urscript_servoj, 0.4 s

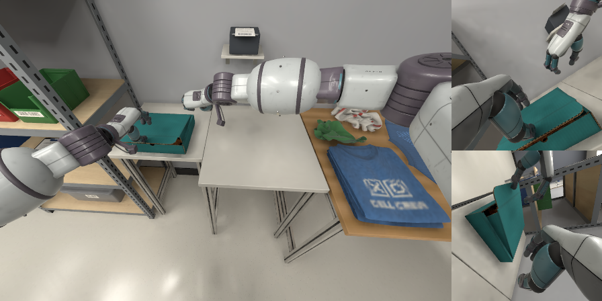R joints 117 26 -102 95 41 -31 4, 852 115 159, 69 -1 -73, 12 99 9, 44, tips 21 26 153, 30 91 155, 6 91 154. L joints 52 68 -36 126 11 -49 64, 721 321 146, 51 -2 -86, -86 6 -51, 45, tips 21 -25 153, 30 -91 155, 5 -91 155. Torso joints 432. Base. Head 0 48. Camera 216 -1 583, 67 0 -74, 0 -100 0
servoj([2.0436, 0.4551, -1.7833, 1.6655, 0.7160, -0.5404, 0.0722]) # right
rq_move(160) # right
set_thumb([0.021, 0.026, 0.153]) # right
set_index([0.030, 0.091, 0.155]) # right
set_middle([0.006, 0.091, 0.154]) # right
servoj([0.9079, 1.1932, -0.6355, 2.1942, 0.1948, -0.8592, 1.1127]) # left
rq_move(158) # left
set_thumb([0.021, -0.025, 0.153]) # left
set_index([0.030, -0.091, 0.155]) # left
set_middle([0.005, -0.091, 0.155]) # left
set_torso([0.432])
set_base([0.000, 0.000, 0.0000])
set_head([0.0005, 0.8389])

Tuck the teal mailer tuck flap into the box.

servoj([2.1184, 0.2575, -1.8930, 1.3068, 1.3864, -0.4074, -0.3779]) # right
rq_move(143) # right
set_thumb([0.021, 0.021, 0.153]) # right
set_index([0.030, 0.095, 0.154]) # right
set_middle([0.006, 0.096, 0.154]) # right
servoj([0.7663, 1.1710, -0.5866, 2.1898, -0.0402, -0.7858, 1.2404]) # left
rq_move(155) # left
set_thumb([0.021, -0.024, 0.153]) # left
set_torso([0.433])
